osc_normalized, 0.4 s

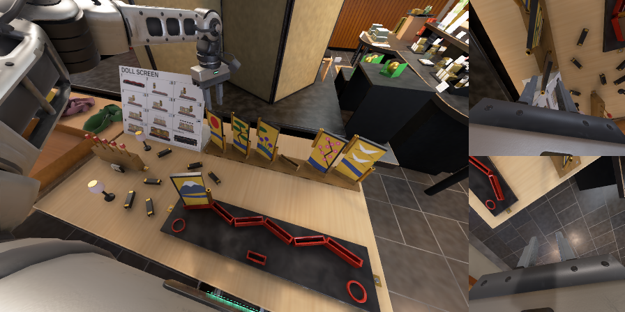R 389 -424 262, 0 1 -100, 94 -34 0, 36. L 575 225 228, 0 1 -100, -86 50 0, 37. Base. Head 16 48. Camera 116 21 506, 64 18 -74, 27 -96 0

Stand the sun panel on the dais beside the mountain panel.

[0.006, -0.028, 0.002, 0.000, 0.000, 0.000, 0.34, 0.002, -0.004, -0.029, 0.000, 0.000, 0.000, 0.33, 0.000, 0.000, 0.000, 0.000, 0.000]
